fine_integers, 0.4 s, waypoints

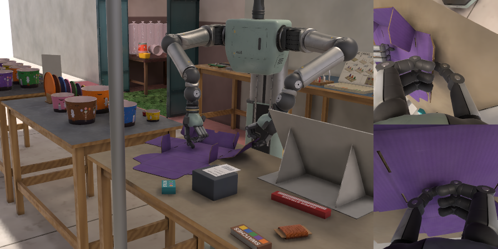R 581 -17 19, 13 12 -98, -7 99 11, 0, tips 0 1 144, 23 11 108, 0 12 108, -23 11 108. L 517 264 68, 4 -52 -85, -6 85 -53, 0, tips 0 1 146, 23 -11 108, 0 -11 108, -23 -11 108. Base. Camera 2153 1113 625, -78 -58 -25, -60 80 1
58107,-1727,1947,-982,29980,1710,0,0,125,14407,2303,1087,10843,0,1154,10812,-2303,1087,10843,51737,26418,6763,-1068,29984,-8515,0,0,76,14554,2303,-1138,10811,0,-1120,10844,-2303,-1138,10811,0,0,0

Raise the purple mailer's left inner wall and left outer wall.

57957,-1994,487,-969,30041,1548,1428,0,-1993,15278,2303,1095,10835,0,1172,10838,-2303,1095,10835,53769,21936,11769,-1099,30118,-8218,0,0,-86,14464,2303,-1147,10803,0,-1192,10830,-2303,-1147,10803,0,0,0
